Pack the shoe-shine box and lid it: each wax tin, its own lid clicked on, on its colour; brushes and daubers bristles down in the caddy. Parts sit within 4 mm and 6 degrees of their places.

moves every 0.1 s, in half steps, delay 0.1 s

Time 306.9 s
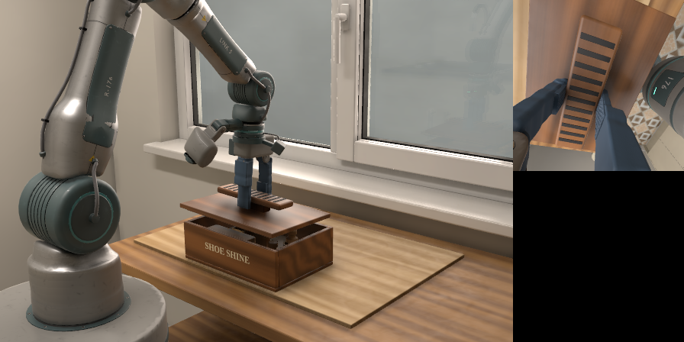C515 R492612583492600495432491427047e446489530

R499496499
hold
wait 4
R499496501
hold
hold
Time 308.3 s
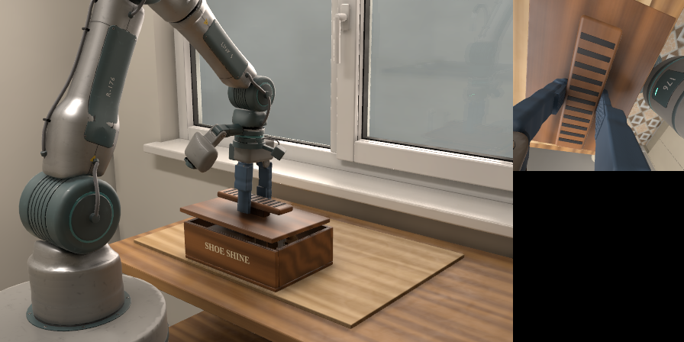C515 R492615583492600496432491427047e448489531

R508504500
R513502498
R510504498503500497500
R501508499503502494500
R497508497501500493500
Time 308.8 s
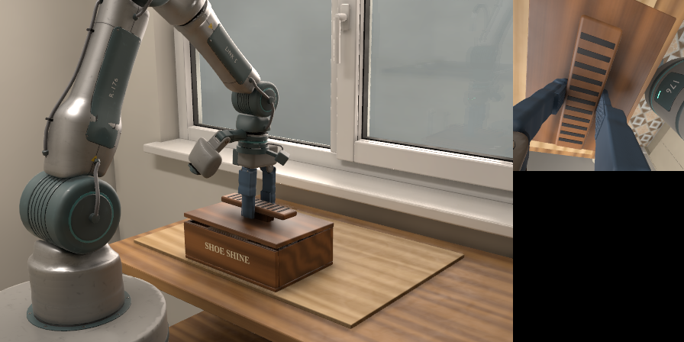C515 R494617583494600496432494427047e449490532

R497508497501500496500
R499504499
R499500499500500500500
hold
hold
R499496499
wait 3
R499498499500500500512
hold
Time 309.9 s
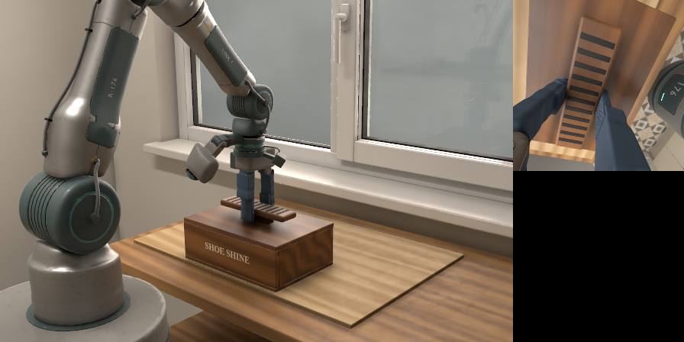C515 R493618583497600497432495427047e448490532

hold
hold
hold
R497496497
R496494496
R494480494
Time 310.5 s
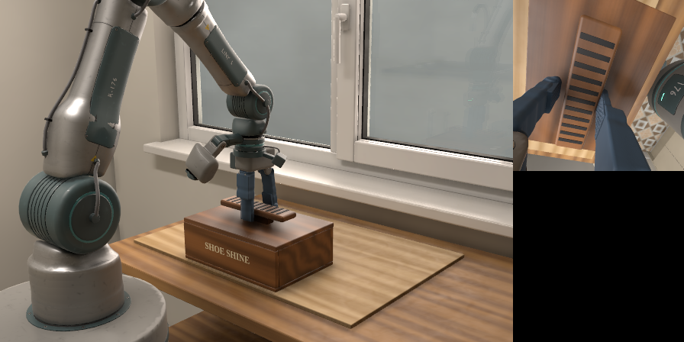C515 R493618583497600497432495427059e448490531

R496460496
R496434496
R494418492500500500521
R486410483
R476412470
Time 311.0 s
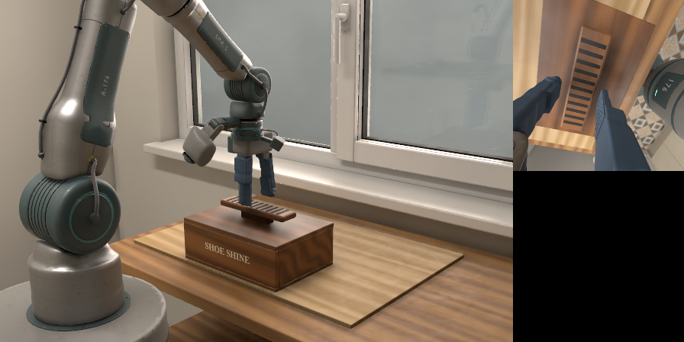C515 R492605582497600497432496427059e441486523

R468428462
R463444457
R468462465
R475474472
R486486483
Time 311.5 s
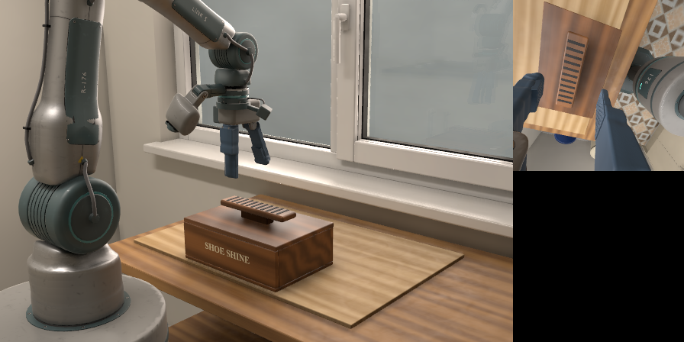C515 R485590573497600497431496427080e430482511

hold
R497498497
hold
hold
hold
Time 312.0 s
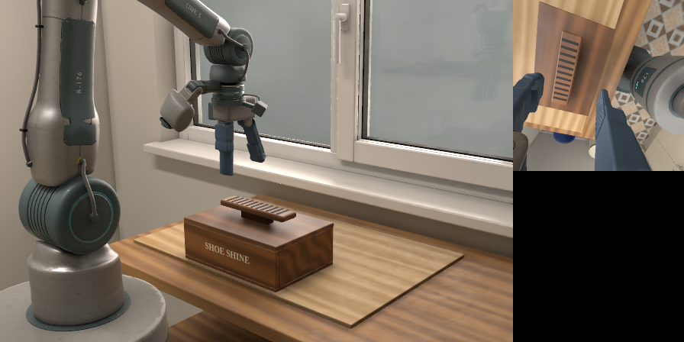C515 R484589572497600497431495427080e429482510

hold
hold
hold
hold
hold
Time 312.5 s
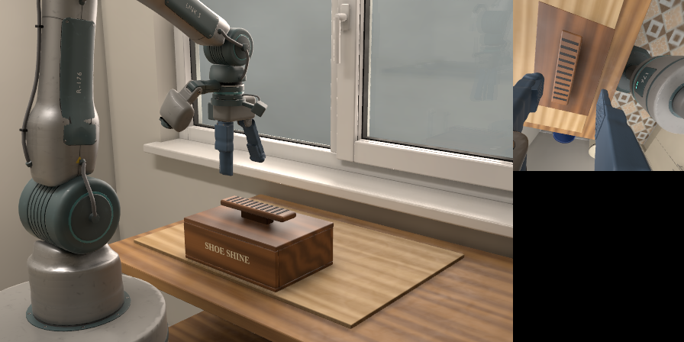C515 R484589572497600497431495427080e429482510

hold
hold
hold
hold
hold
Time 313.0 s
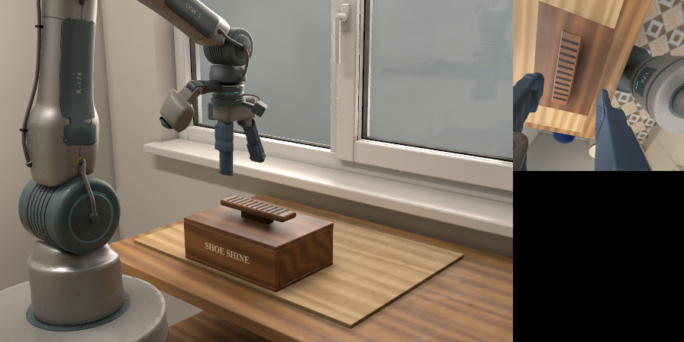C515 R484589572497600497431495427080e429482510

done
